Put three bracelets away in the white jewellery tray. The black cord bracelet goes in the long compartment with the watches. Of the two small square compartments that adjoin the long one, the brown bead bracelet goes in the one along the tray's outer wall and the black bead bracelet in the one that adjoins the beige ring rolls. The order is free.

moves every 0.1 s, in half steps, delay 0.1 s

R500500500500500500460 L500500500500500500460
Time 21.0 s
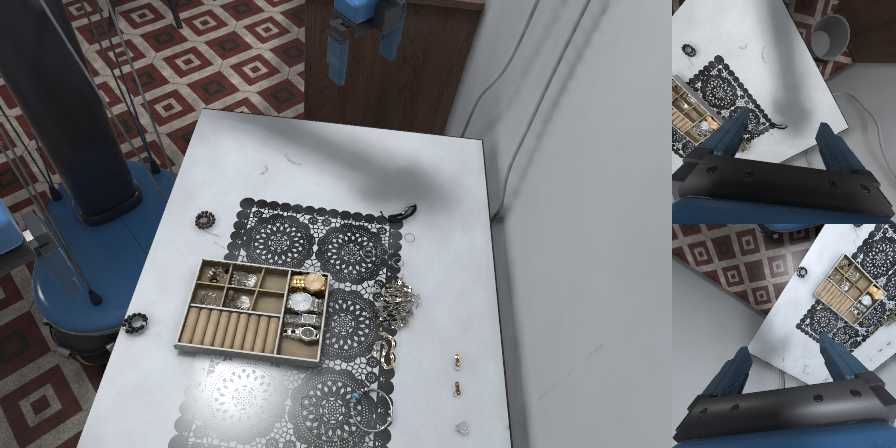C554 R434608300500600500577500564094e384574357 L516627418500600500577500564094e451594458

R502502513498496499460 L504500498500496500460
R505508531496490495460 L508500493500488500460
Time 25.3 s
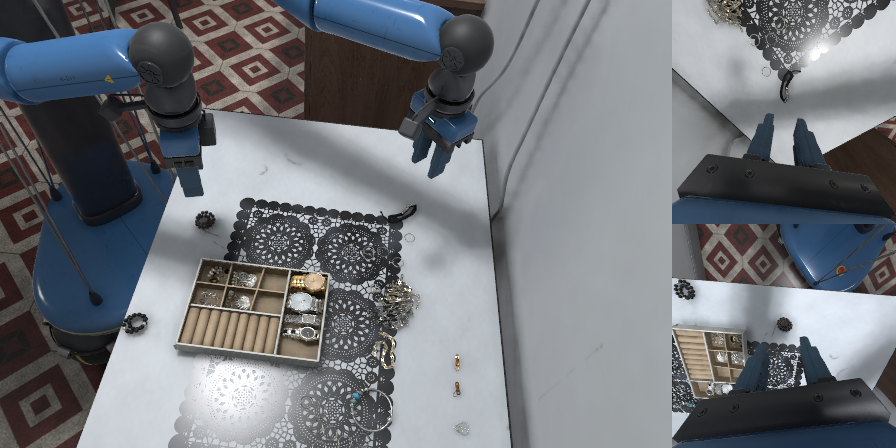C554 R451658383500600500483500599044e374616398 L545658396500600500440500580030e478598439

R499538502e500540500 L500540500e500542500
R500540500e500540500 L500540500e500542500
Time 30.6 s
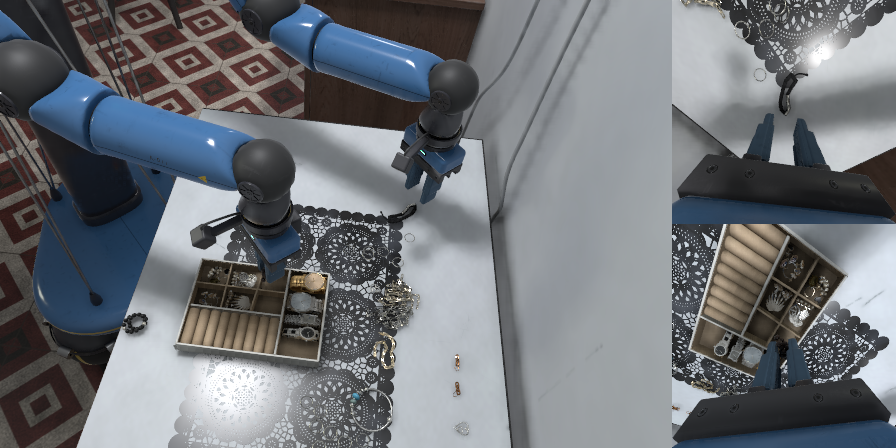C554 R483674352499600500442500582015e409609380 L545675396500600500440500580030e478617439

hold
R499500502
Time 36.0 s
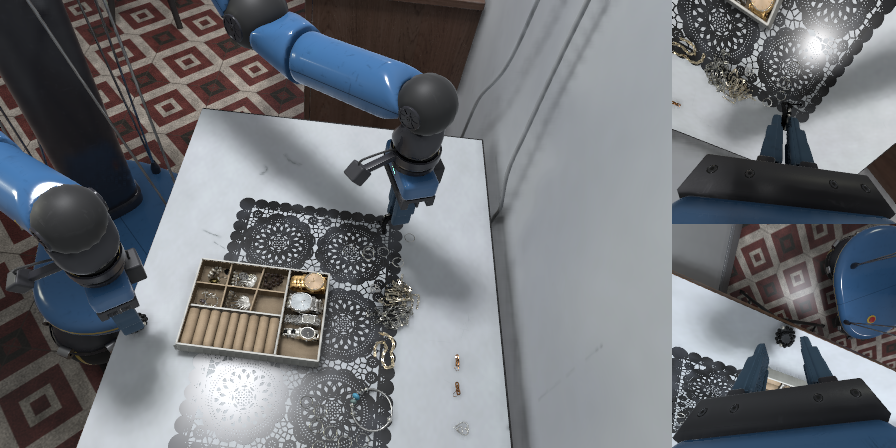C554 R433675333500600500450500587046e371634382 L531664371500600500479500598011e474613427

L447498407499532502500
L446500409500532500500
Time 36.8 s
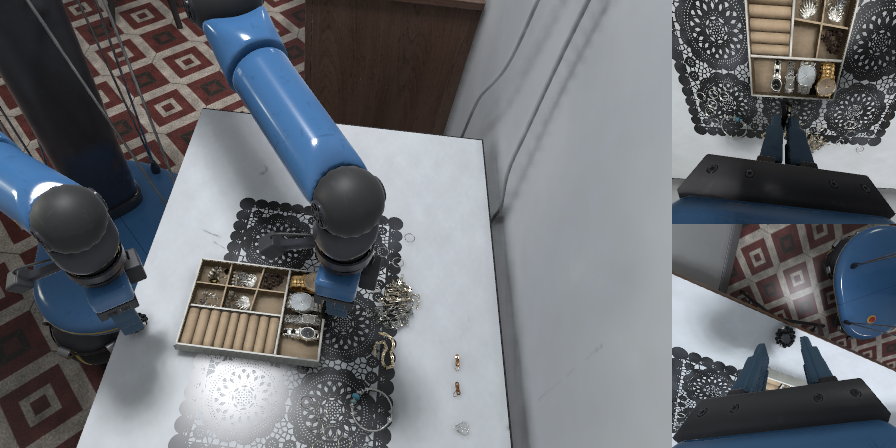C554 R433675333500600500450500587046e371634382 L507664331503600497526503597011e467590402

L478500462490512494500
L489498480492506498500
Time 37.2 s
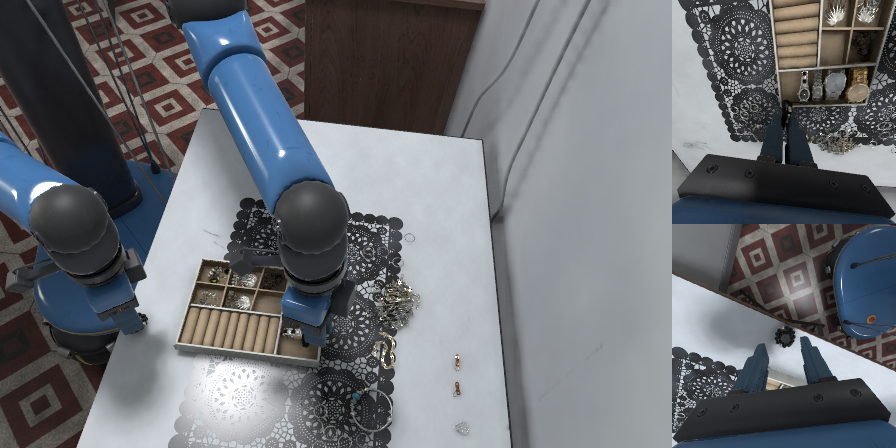C554 R433675334500600500450500587046e371634382 L502664322507599487536509593011e463591400

L502498501500500500500
hold
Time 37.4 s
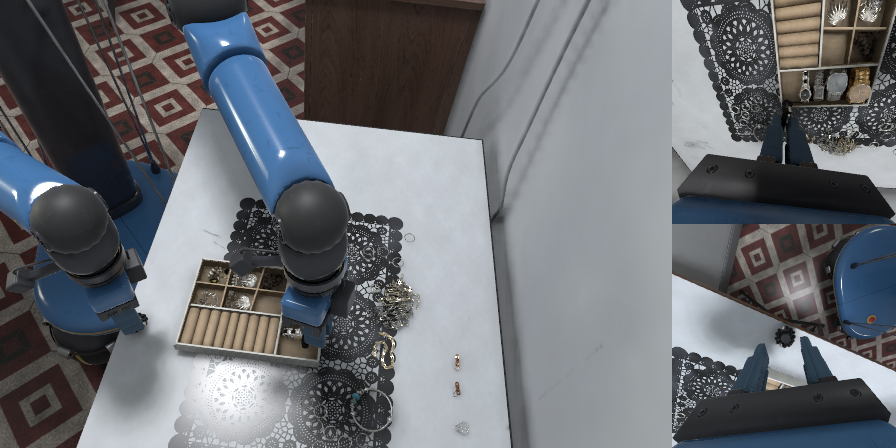C554 R433675334500600500450500587046e371634382 L502664322506599487536510593011e463591400

L500500500
hold
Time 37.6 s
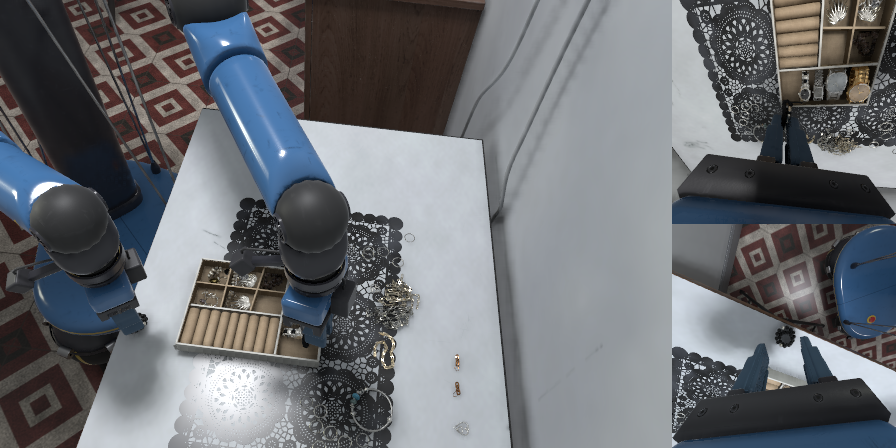C554 R433675333500600500450500587046e371634382 L502664322506599487536510593011e463591400

hold
L500520500497500498500
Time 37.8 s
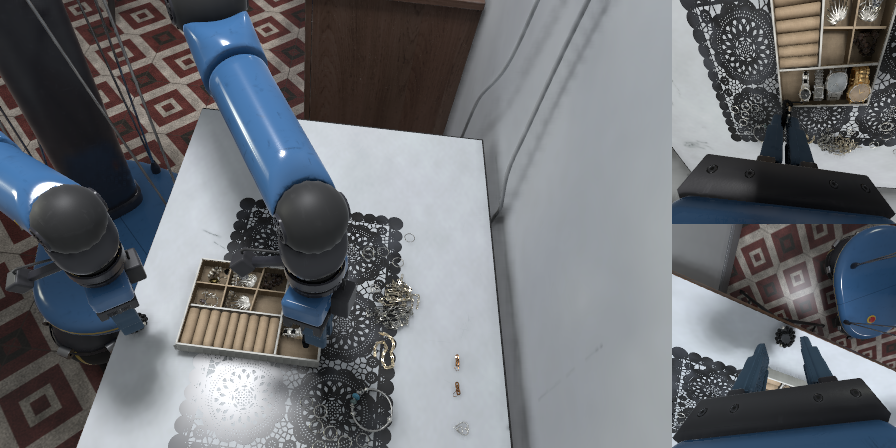C554 R433675333500600500450500587046e371634382 L502664322507599487536510593011e463591400

L499540502493500496500
L494542503493500496500
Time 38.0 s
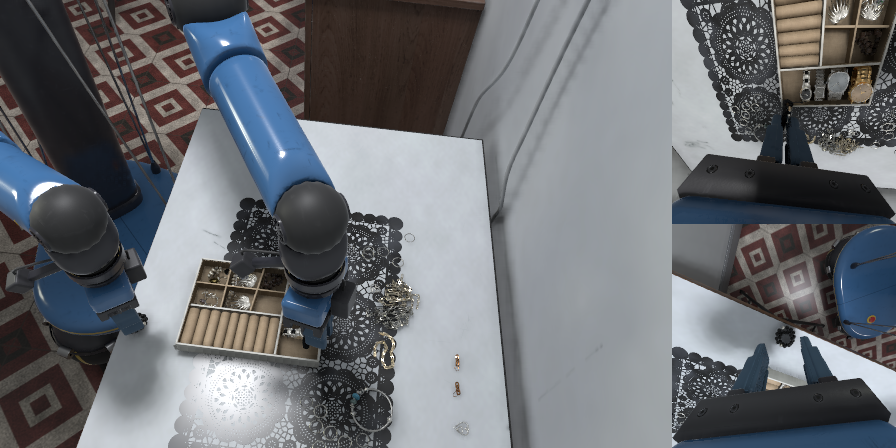C554 R433675333500600500450500587046e371634382 L502666322507599486536511593011e463591400

L489534503
L482530503
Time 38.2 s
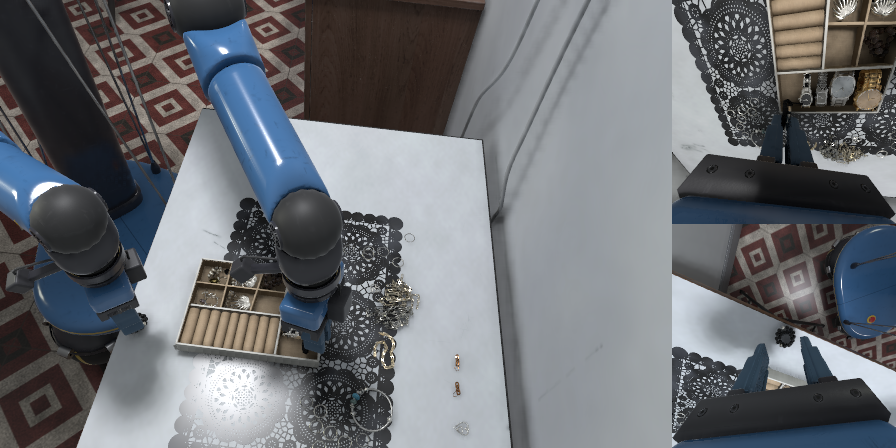C554 R433675333500600500450500587046e371634382 L502671322509598483536512592011e462595402

L476524505502500501500
L475520507
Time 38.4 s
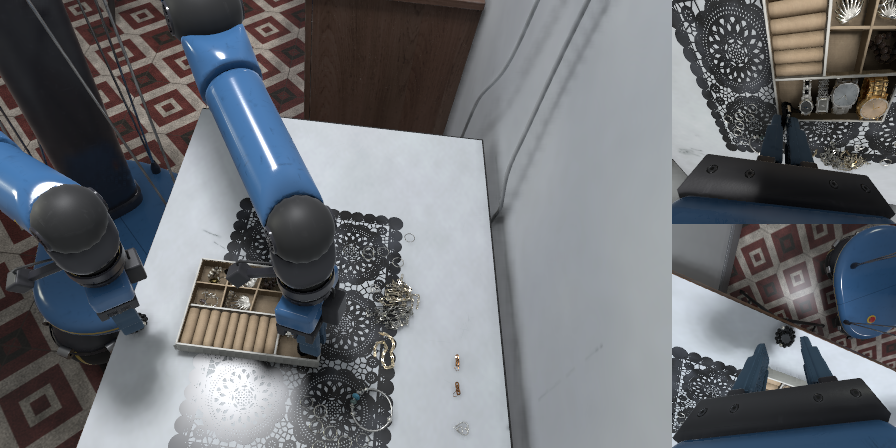C554 R433675334500600500450500587046e371634382 L500675323509598483536513592011e461596402

L478516506502502504511
L488510505
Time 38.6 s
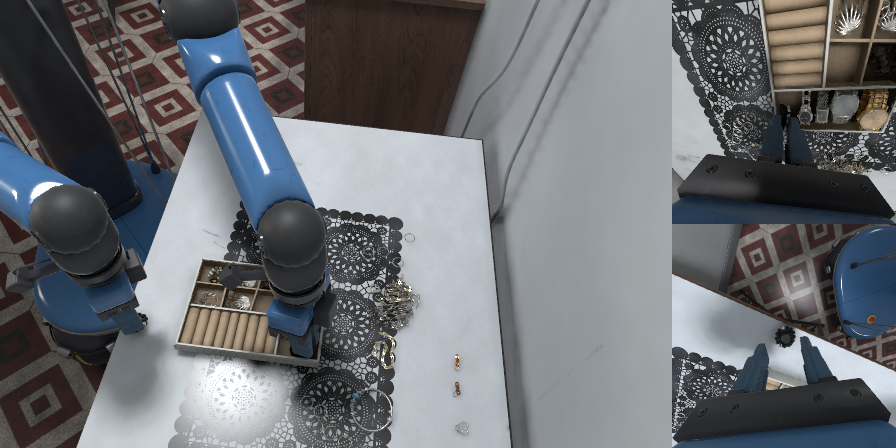C554 R433675333500600500450500587046e371634382 L497677323508598484536512593011e459598403

L497502501500500500500
hold
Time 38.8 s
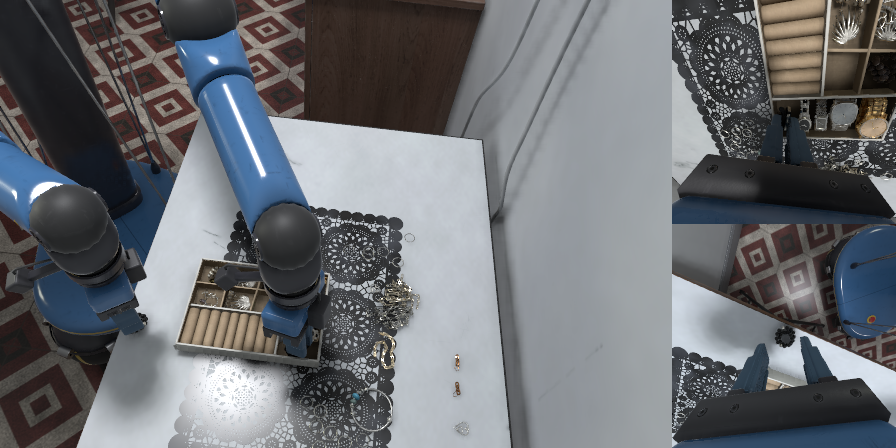C554 R433675333500600500450500587046e371634382 L496678324507599485536512592011e459598402

hold
hold
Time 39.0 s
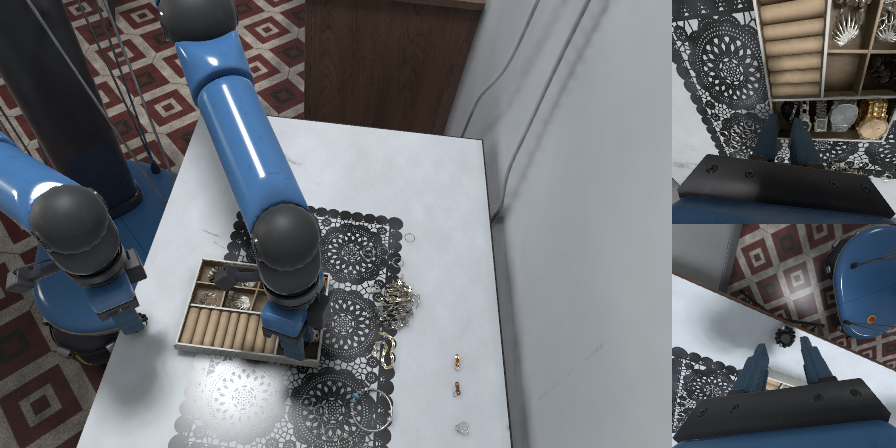C554 R433675333500600500450500587046e371634382 L495678324507599485536512592022e459598403

L500496500500500500524
L500486500502500501500
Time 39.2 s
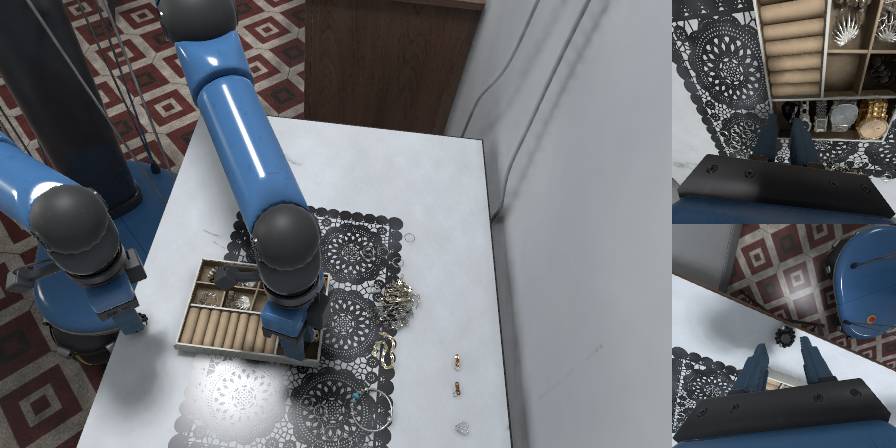C554 R433675334500600500450500587046e371634382 L495678324507599485536512592022e459598403

L500478500505500503500
L501474498505500503500
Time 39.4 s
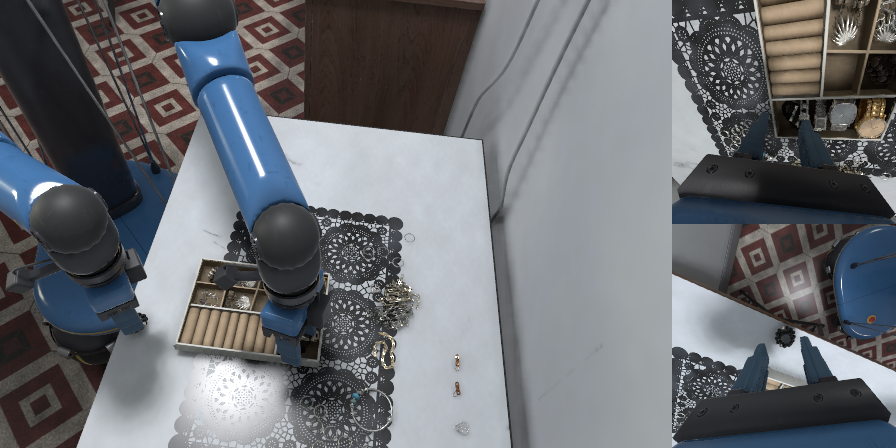C554 R433675333500600500450500587046e371634382 L495677324507599485536511593046e459598403

L500478500503500502500
L499486502502500501500
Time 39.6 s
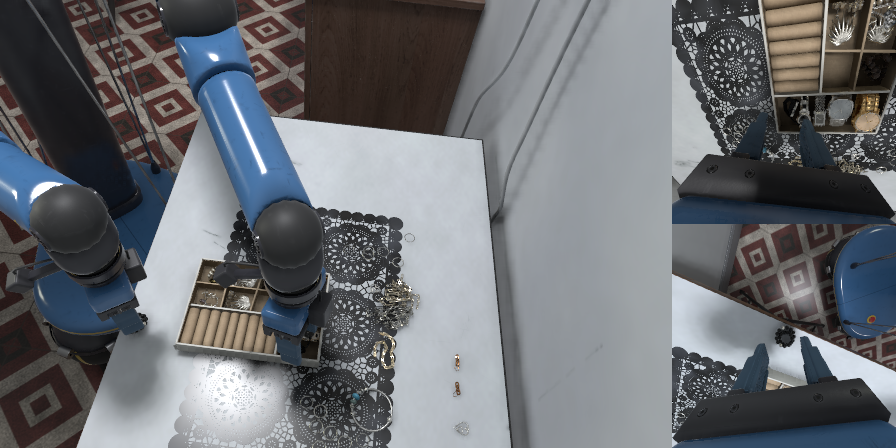C554 R433675333500600500450500587046e371634382 L495674324506599487536510593046e460596401

hold
L500500500
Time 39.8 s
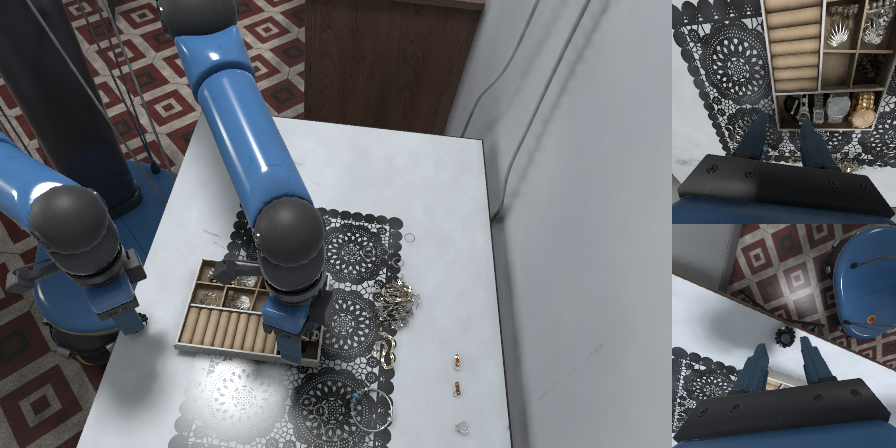C554 R433675333500600500450500587046e371634382 L495673324505599488536509593046e460596401

hold
hold
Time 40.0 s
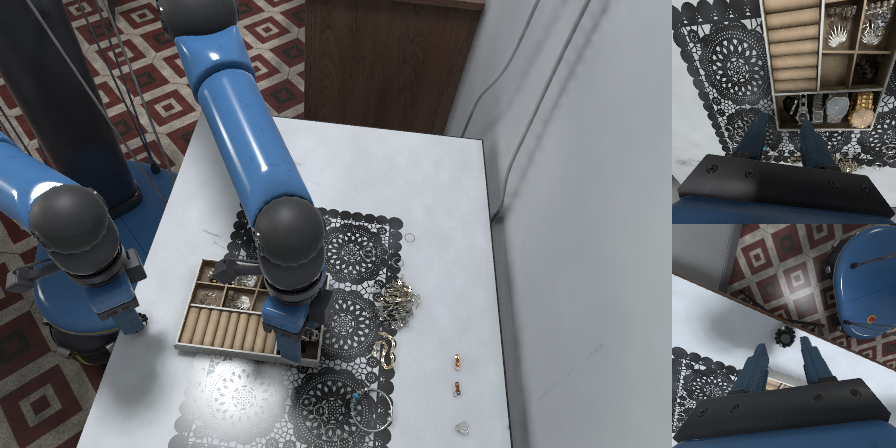C554 R433675334500600500450500587046e371634382 L495673324505599488536509593046e460596401

R499518502 L517496514504500500540
R499536502 L538494531508500502540
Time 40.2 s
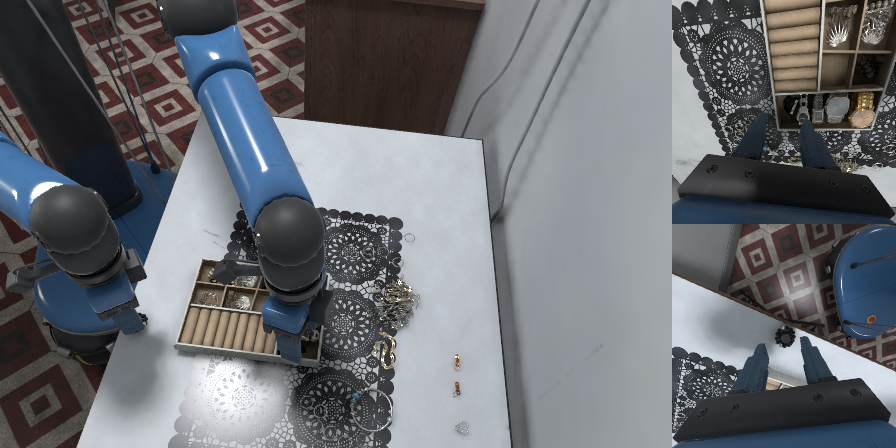C554 R433675333500600500450500587046e371634382 L495673324505599488536509593046e460596401

R499538502 L556490546510500503540
R501532503498500499494 L572488560510500503540
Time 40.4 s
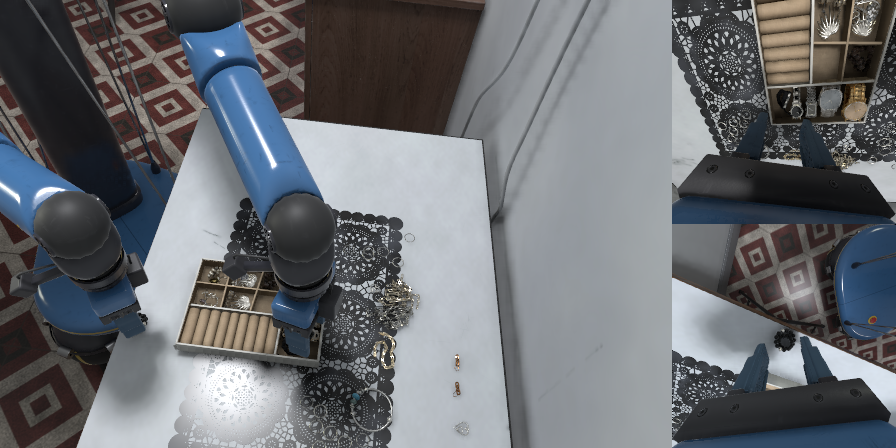C554 R433679334500600501450499587046e371634382 L499672327505600491536507593046e462594402

R500528504 L578486565509500505539
R499524502 L578486568509500505500
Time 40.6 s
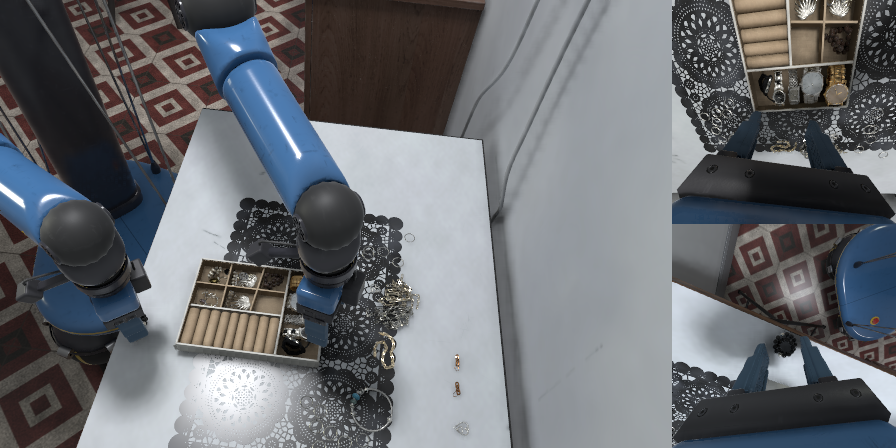C554 R433683334500600500450500587046e370634383 L507671333503600495536504593070e466595404

R500514500 L576486564507500504500
L570488559
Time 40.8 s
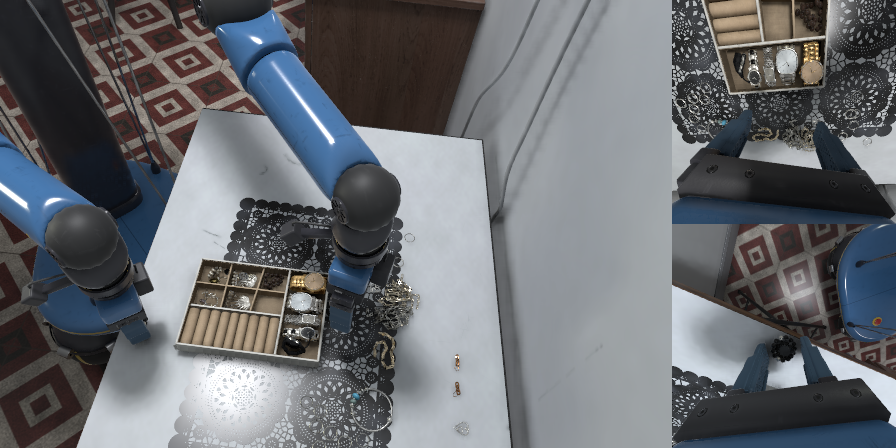C554 R433686334500600500450500587046e370634383 L516669341501600498536502593086e471594407

R499500502500500500494 L555490545
L536494530503500499500
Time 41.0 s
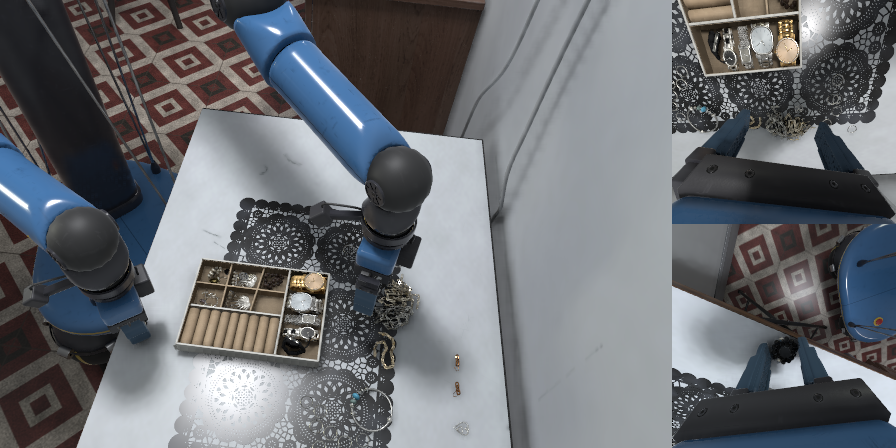C554 R433686334500600500450500587040e370634383 L524668348500600499536501593094e476594410

R498500499500500500494 L517496514
hold
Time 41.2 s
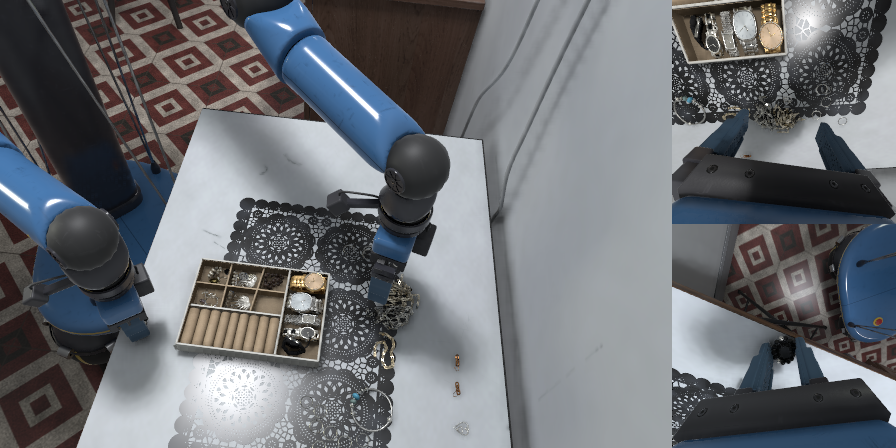C554 R433686334500600500450500587034e370635383 L529668351500600500536500593094e478594411

R500500500500500500494
R500500500
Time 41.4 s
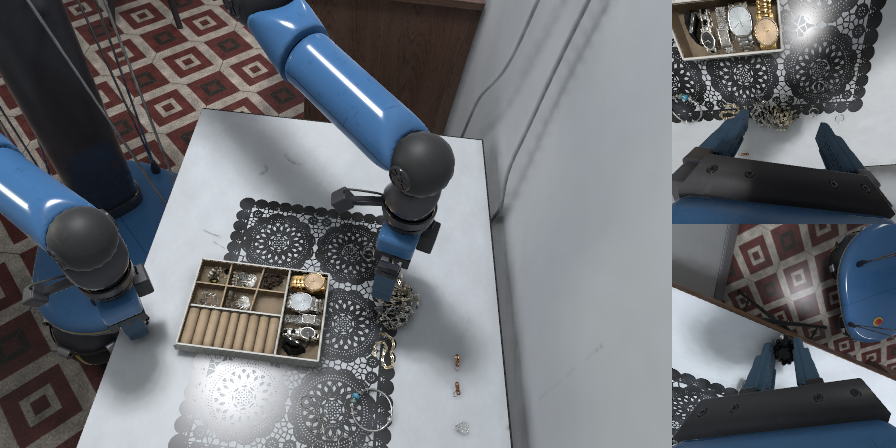C554 R432686334500600500450500587028e370635383 L529667352500600500536500593094e478593412

R500500500500500500494 L500500500
hold
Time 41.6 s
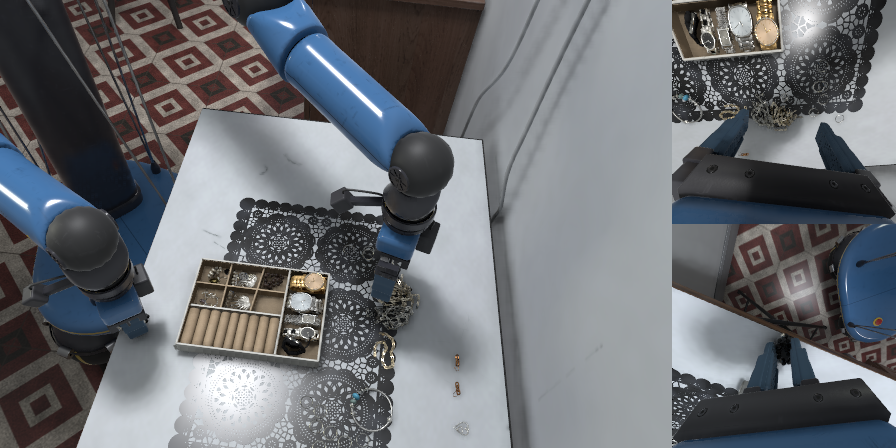C554 R432686334500600500450500587022e370635383 L529667352500600500536500593094e478593411

R501500498500500500494
hold
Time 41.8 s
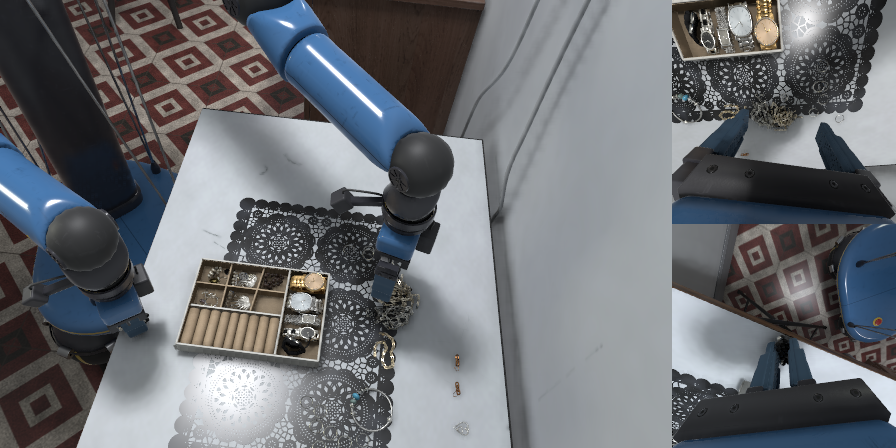C554 R432686334500600500450500587018e370635383 L529667352500600500536500593094e478593411

R500500500500500500494
hold
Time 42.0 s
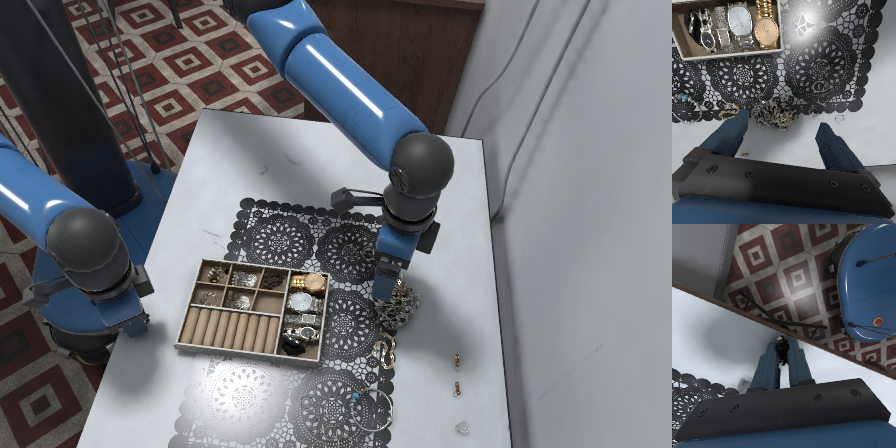C554 R433686334500600500450500587017e370634383 L529667352500600500536500593094e478593411

hold
hold
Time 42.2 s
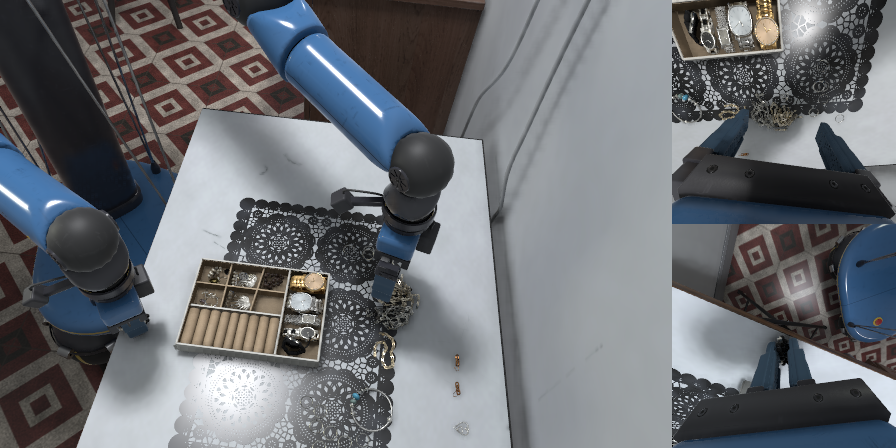C554 R433686334500600500450500587017e370634383 L529667352500600500536500593094e478593411

hold
hold
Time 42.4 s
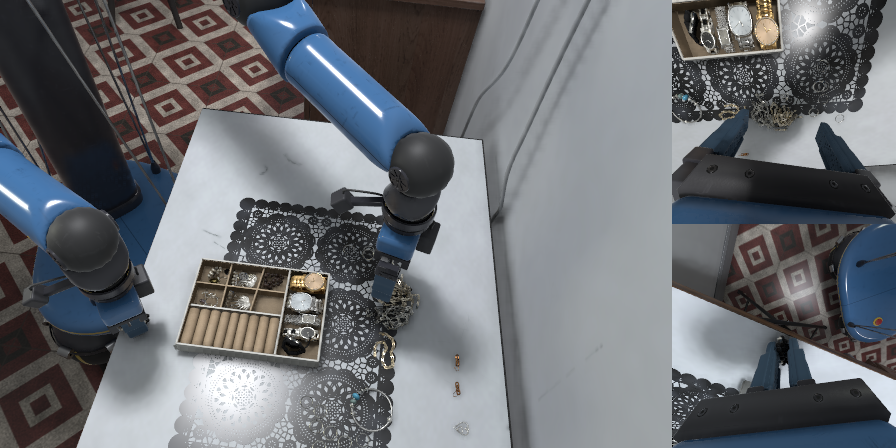C554 R433686334500600500450500587017e370634383 L529667352500600500536500593094e478593411

R500484500
R502464501
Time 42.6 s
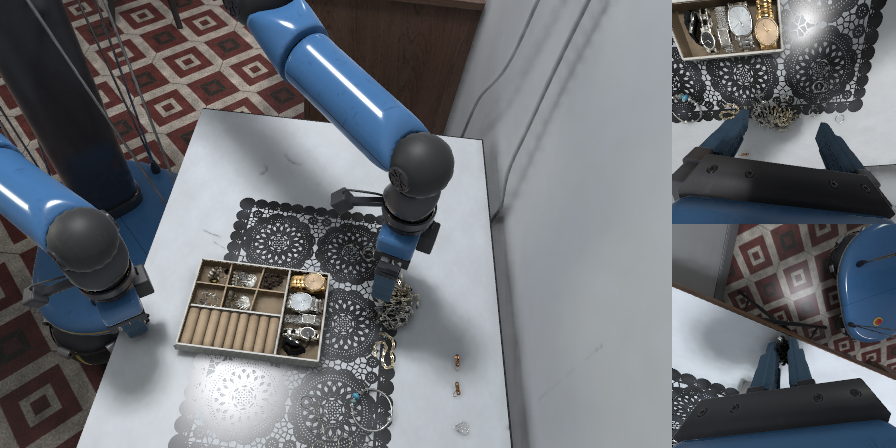C554 R433686334500600500450500587017e370634383 L529667352500600500536500593094e478593411

R511444502
R525438505
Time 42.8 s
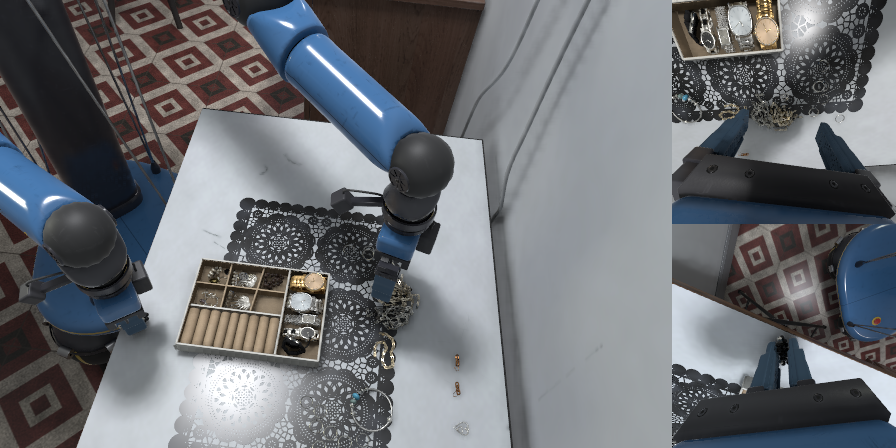C554 R433682334500600500450500587017e370634383 L529667352500600500536500593094e478593411

R556456511500498500495
R586478515
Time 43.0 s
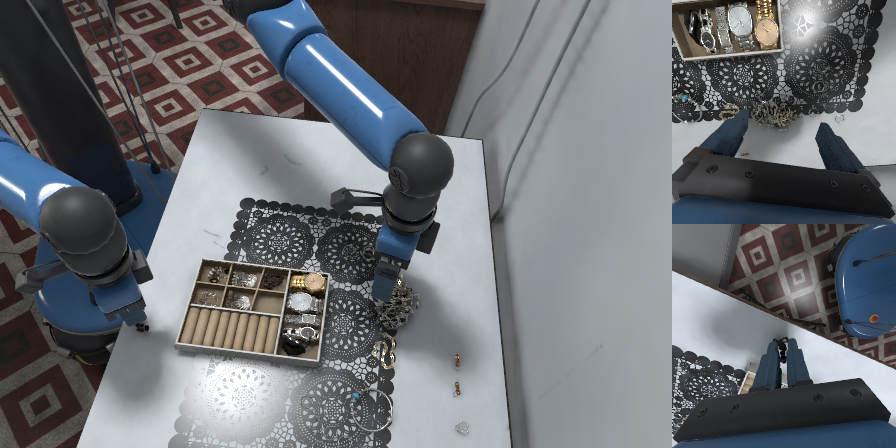C554 R435675335500600500450500587014e373633382 L529667352500600500536500593094e478593411

R598494517502498501495
R603500518500496500500
